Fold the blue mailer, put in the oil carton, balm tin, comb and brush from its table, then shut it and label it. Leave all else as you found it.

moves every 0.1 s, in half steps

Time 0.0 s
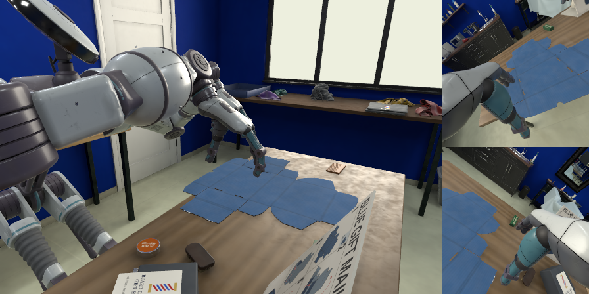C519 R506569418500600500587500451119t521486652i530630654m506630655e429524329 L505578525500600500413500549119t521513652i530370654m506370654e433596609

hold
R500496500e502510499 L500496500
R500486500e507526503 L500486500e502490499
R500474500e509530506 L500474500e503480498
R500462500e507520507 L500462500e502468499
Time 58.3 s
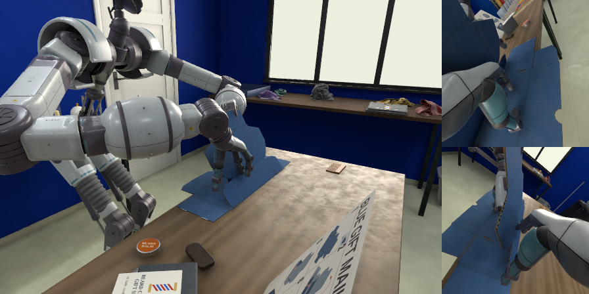C519 R505597453501600501565499576119t521486652i531629654m506630654e386544389 L506612487516599494502505600033t521478637i523405641m509445593e508549630

R495516506
Lt504502502
Li500493502
Lt504503502
Ri503501500
R496512505 Lt505503503
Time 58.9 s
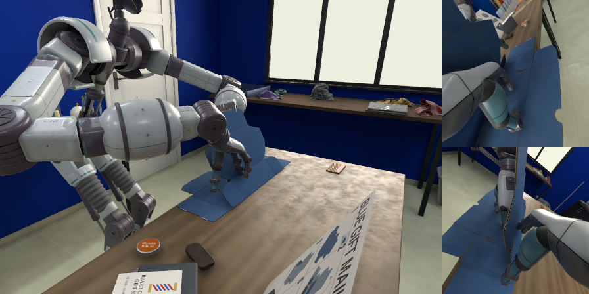C519 R505598454501600501565499576119t521486652i530631653m506630654e386545389 L506612487516599495502505600033t521478637i523404641m509445593e508549630

R495516506 Lt505504503
R503506498498496504500
R518492487500496507500i505500500 Lt505505503
R539482475506496513500 Lt506505503i499493502
R551478464511498519500
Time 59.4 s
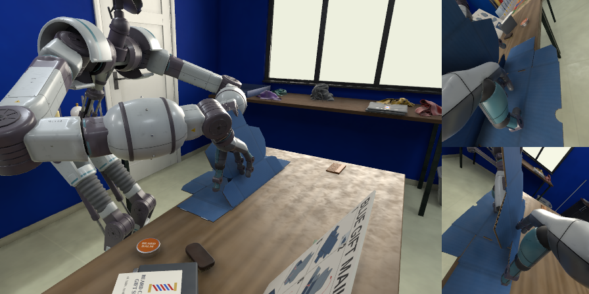C519 R507596452497600503565500576119t521487652i532631653m506630654e390545390 L506612487516599496502504600032t522478638i524404641m509445593e509548629

R559484459517498527500i501499500 Lt506506503
R562494456522498531500i499499501e593508528
R561506457522500531500 Lt506506503
R554516459519500531500i498498501
R546522465516500526500i498499500
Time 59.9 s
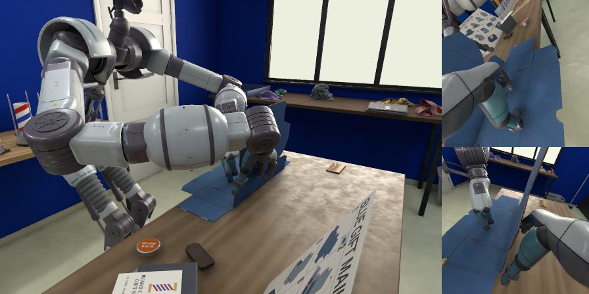C519 R521595442471593522564502577119t521487652i532630653m506631654e413548398 L506612487516599497503503600033t522478638i523404641m509445593e509548629

R543522467510500518500 Lt507507502i499494502
R538512464504504509500
R532502463498506504500i499501500
R519498475
R508502490497502500500
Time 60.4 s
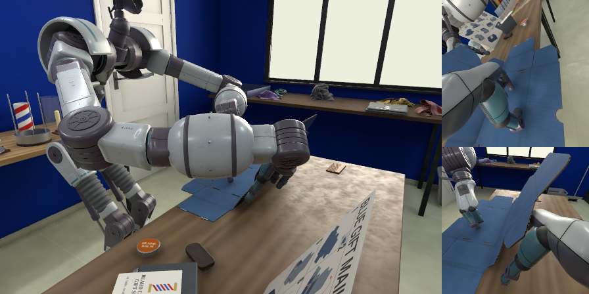C519 R530596434463589527565504576119t521487652i530631653m506631654e425548403 L506612487516599497503503600034t524479638i523404641m509445593e509548629

hold
Lt505505502
R497502492t500501500i500498500m500497500 Lt505505501
R472500456t500504501i500495501m500494500e471488479 Lt504505501
R443496415499500498500t500508501i500492501m500491500 Lt504504501i499494501
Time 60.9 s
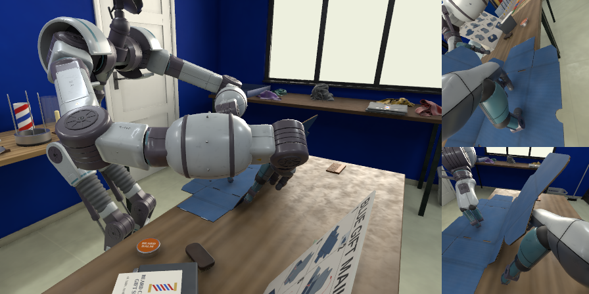C519 R528596430463589526566505575119t521488652i530627654m506628654e422547402 L506612487515599496503503600035t525480638i523404640m509445593e509548629

R424490395494502495500t500510501i500491501m500489501
R417484402491504491500t500511500i500490500m500489500 Lt502503501
R415476425488506486500t500511500i500490500m500489500e387468450 Lt502502501i499495502
R415472455484508484500t500511500i500489500m500489500e371458452 L498520504
R411468499481508479500t500511500i500489500m500489500e355450457 L496502505t501501501
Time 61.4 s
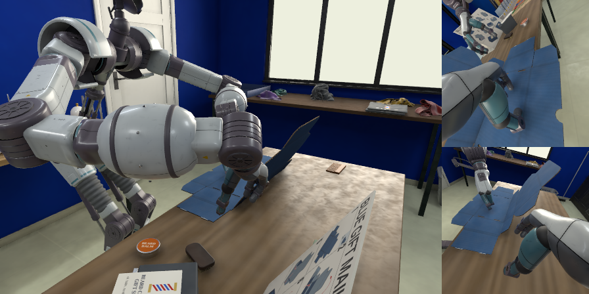C519 R506591408474595518569505572087t521504653i530612655m506611654e394539388 L506612487516599496502503600035t525480637i523403640m509445593e509548629

R412466538480508475500t500506500i500491500m500495500 L496478508t501501501
R423474568481508477500t500504500i500496500m500495500 L489460520491490501500t499500501i499497502
R444492588484504484500t500499500i501500500m499500500 L479454539473476507500t498499501i501504499
R470512604487498492500t500505500i500497500m500497500 L468464559462468509500t498498500i501505498
R499522613489496495500t500501500i500499500m500499500 L468472569460466509500i501505498e425548623
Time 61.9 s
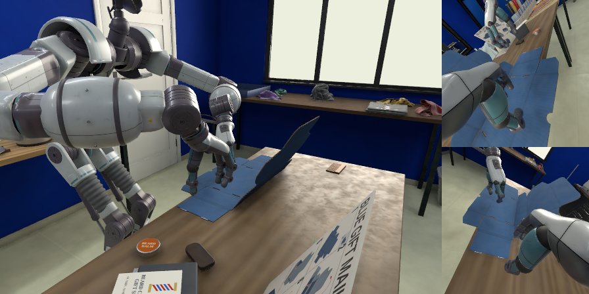C519 R489587425492600502573505568073t522511653i530604655m506604654e367528383 L501603494513598483487519597036t524480639i523402641m509445593e501553644

R516530616492496499500 L466482570459470507500t499499500e414544624
R527532608492496499500t500501500 L467496575460480502500e401540623
R535532602492496499500m500499500e570548517 L469508578463490496500e399524620
R552534591496492498500e585552523 L476528563467496491500e407518594
R568536577500486500500 L483548546469498490500e414530565
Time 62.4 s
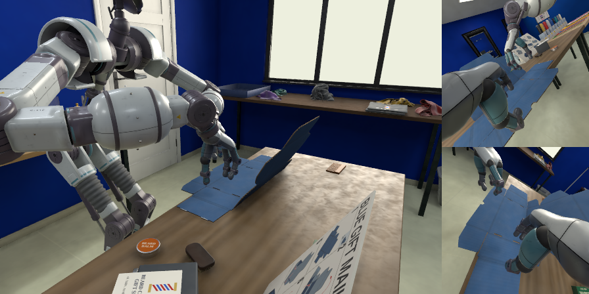C519 R497595454494600493570509571069t522513653i530602655m506603654e383540387 L493601512517586452472551582034t523479639i523404640m509445593e477561674

R576552564500484500500 L490560524479502495500e428544536
R580566554500484500500 L500558507e452544509
R558560537500488500500 L503540498499500498500e478528496
R524542517 L503520500e492512499
R501528502500498497500 Le497502500
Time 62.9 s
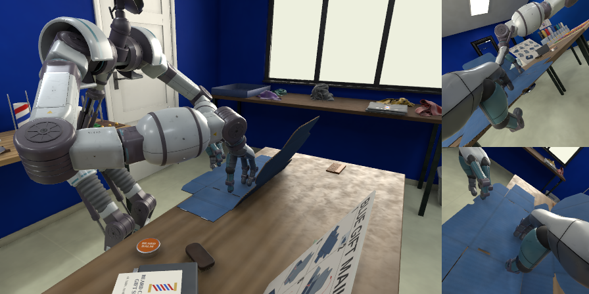C519 R513608466494600493561509578068t522513653i530602655m506602654e403553396 L493613514519581445474559577034t523479639i523404640m509445593e467569678

R496526498
R496530498
hold
hold
Ri501502501
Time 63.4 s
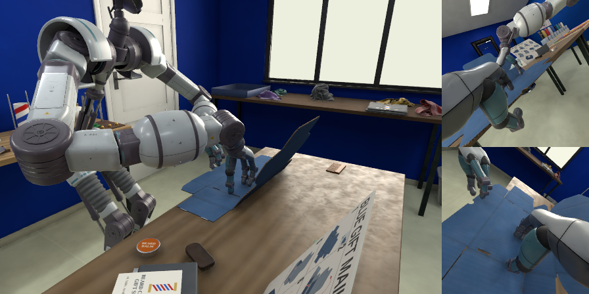C519 R513609467497600496561505579067t522513653i529600654m506601654e401554396 L493612514520581445474559577034t523479639i523404640m509445593e466569678

Rm500502501
Ri501503501
hold
Ri501504501m499503501 L505502497
hold
Ri502504501
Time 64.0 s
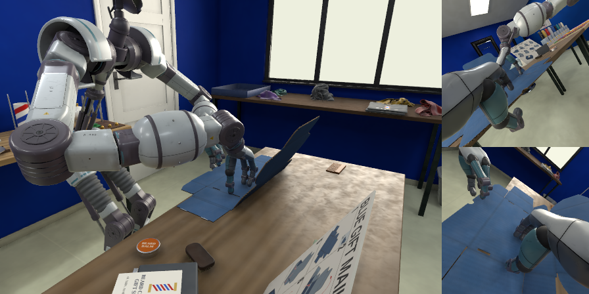C519 R513609466497600496561505579067t522514653i530601655m506602654e401554396 L493612514520581445474559577034t523479639i523404640m509445593e467569678

Ri502505501
hold
Rm499503501 L506502498
L516506491
Ri502506500 L526508482
Rm500503500 L533502477498500501500
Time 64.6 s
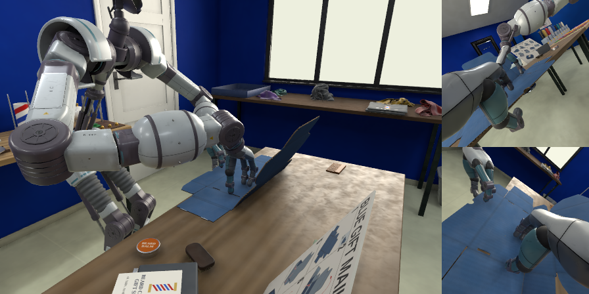C519 R513609466497600496562505579067t522514653i530601655m506602655e401554396 L496613511519581445474559577034t523479639i523404640m509445593e468569676

L534492476
L526478482504500502500
Ri501506501 L515468487510500503500
L514456488513500505500e563438482
L517450486516500506500e572428477
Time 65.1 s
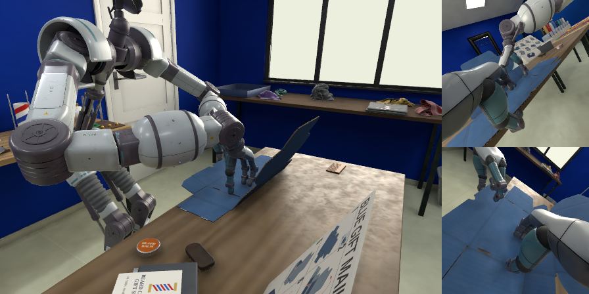C519 R513609466497600496562505579068t522514653i530601654m506603654e401554396 L501606508517585450472553580036t524481640i523404640m509445593e479562671

Ri501507501 L527446479516500506500e575424467
L534450471517500507500
L541456468513500505500t499497498
L545464466510500503500
Rm500501501 L546474465t498497498
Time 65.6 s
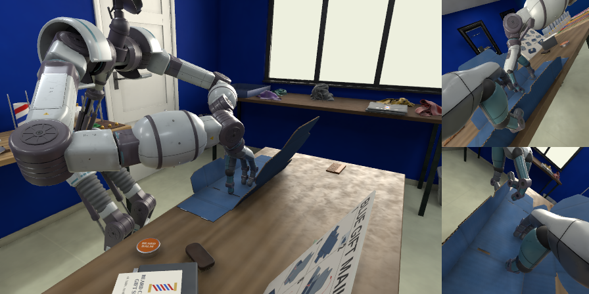C519 R513609466497600496562505579069t522514653i530602655m506604654e401554396 L510595501514590460470543586035t525481639i523404640m509445593e496547661

Ri501508501 L549482466t498497498
L547496469497500500500
Rm500500501 L545508473490500497500t497497499
Ri501508500 L538518478488500496500
L530522484488500496500
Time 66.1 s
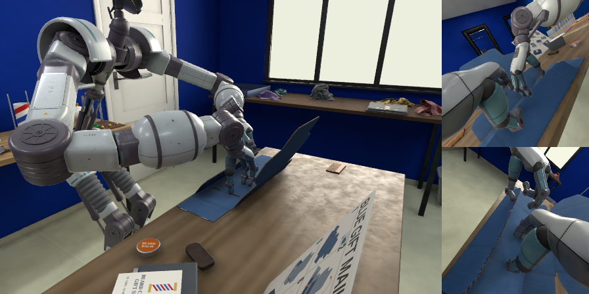C519 R513609466497600496562505579068t522514653i530601655m506604655e401554396 L520595494516588455471548583033t523478638i523404640m509445593e499547655

Rm500499500 L522522489490500497500
Ri501509500 L514518492493500497500
Lt498500501
L508510497499500498500t497500501
Rm500499500
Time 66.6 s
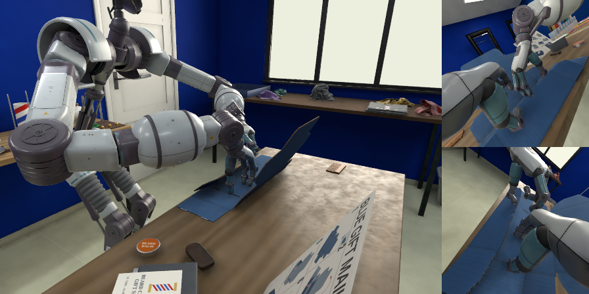C519 R513609466497600496562505579068t522514653i530602655m505604655e401554396 L522597493517586452472551581033t524478638i523404640m509445593e497552655

Ri501509500 Lt497500502
Rm500498500 Lt497501502
Ri501509500 L504500502500500500500t494503505i499498503
L490468524510502503500t493508511i498495509e515442518
Ri501510500m500497500 L487438551519502506500t493510513i498492514e523396536
